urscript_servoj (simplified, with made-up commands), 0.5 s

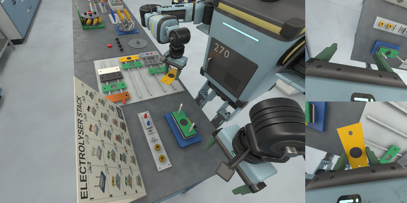R joints 92 40 -85 133 82 -94 66, 310 -133 132, 1 0 -100, 45 -89 0, 55. L joints 120 57 -102 99 99 -91 34, 475 336 226, 0 0 -100, -13 -99 0, 110. Torso joints 495. Base. Camera 713 333 619, -35 -54 -76, -88 48 6
right: servoj([1.6088, 0.6913, -1.4857, 2.3255, 1.4321, -1.6425, 1.1570])
right: rq_move(127)
left: servoj([2.0963, 0.9910, -1.7834, 1.7237, 1.7332, -1.5856, 0.5855])
left: rq_move(0)
set_torso([0.495])
set_base([0.000, 0.000, 0.0000])

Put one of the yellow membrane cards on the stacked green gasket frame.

right: servoj([1.6710, 0.4275, -1.4579, 2.1170, 1.4979, -1.6744, 0.8268])
right: rq_move(134)
